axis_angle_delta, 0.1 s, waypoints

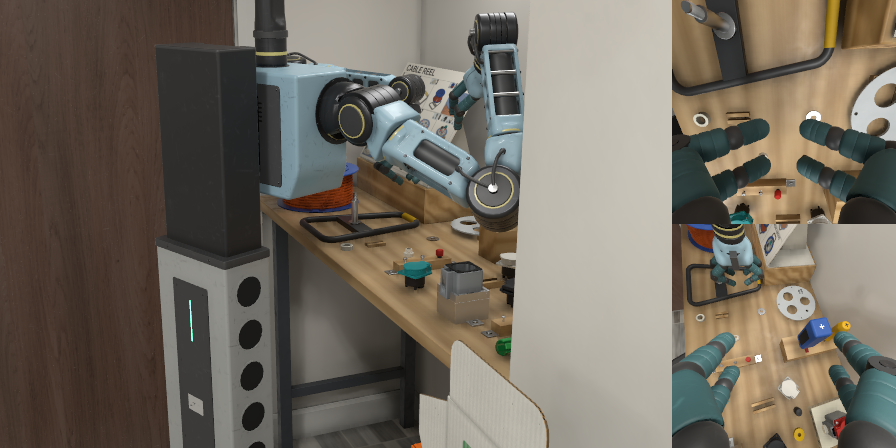R 349 -282 332, 52 45 -73, 77 -62 17, 91, tips 19 -53 131, 19 54 131, -19 54 131, -19 -54 131. L 440 -15 124, 0 1 -100, 89 -46 0, 22, tips 19 19 109, 19 -19 109, -19 -19 109, -19 19 109. Base. Camera -1023 -1220 575, 69 67 -28, 70 -72 -1

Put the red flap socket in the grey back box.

right position: -0.8 -6.5 -1.2; rotation: -0.39 0.56 -0.73 11.6; gripper: 7.1; thumb: 0.0 1.1 0.0; index: 0.0 -1.1 0.0; middle: 0.0 -1.1 0.0; ring: 0.0 1.1 0.0
left position: 0.0 0.0 0.0; rotation: -0.09 -0.15 -0.98 0.7; gripper: 2.2; thumb: 0.0 0.0 0.0; index: 0.0 0.0 0.0; middle: 0.0 0.0 0.0; ring: 0.0 0.0 0.0
base: 0.0 0.0 0.0
